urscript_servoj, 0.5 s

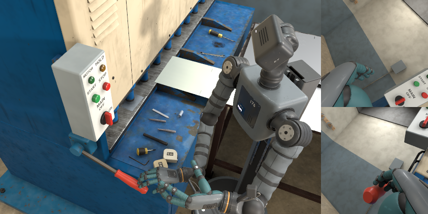R joints 20 0 -62 64 -79 -67 108, 517 8 54, 79 -13 -60, 59 -10 80, 82, tips 15 -1 125, 21 94 126, 4 98 125, -13 94 122, -27 95 107. L joints 31 16 29 113 73 -77 62, 486 208 454, 29 -95 10, -96 -29 1, 96, tips 15 12 123, 21 -106 124, 4 -106 125, -13 -107 122, -28 -104 102. Torso joints 728. Camera 702 614 1200, -25 -65 -72, -93 36 1
servoj([0.3416, -0.0016, -1.0905, 1.1106, -1.3873, -1.1635, 1.8848]) # right
rq_move(37) # right
set_thumb([0.015, -0.001, 0.125]) # right
set_index([0.021, 0.094, 0.126]) # right
set_middle([0.004, 0.098, 0.125]) # right
set_ring([-0.013, 0.094, 0.122]) # right
set_little([-0.027, 0.095, 0.107]) # right
servoj([0.5351, 0.2785, 0.5128, 1.9781, 1.2818, -1.3467, 1.0793]) # left
rq_move(0) # left
set_thumb([0.015, 0.012, 0.123]) # left
set_index([0.021, -0.106, 0.124]) # left
set_middle([0.004, -0.106, 0.125]) # left
set_ring([-0.013, -0.107, 0.122]) # left
set_little([-0.028, -0.104, 0.102]) # left
set_torso([0.728])

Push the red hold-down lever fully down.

servoj([0.3330, 0.0180, -1.0682, 1.1929, -1.3459, -1.1512, 1.8074]) # right
rq_move(47) # right
set_index([0.021, 0.093, 0.126]) # right
set_middle([0.004, 0.090, 0.126]) # right
set_ring([-0.013, 0.095, 0.122]) # right
set_little([-0.027, 0.096, 0.107]) # right
servoj([0.5367, 0.2787, 0.5120, 1.9788, 1.2811, -1.3472, 1.0810]) # left
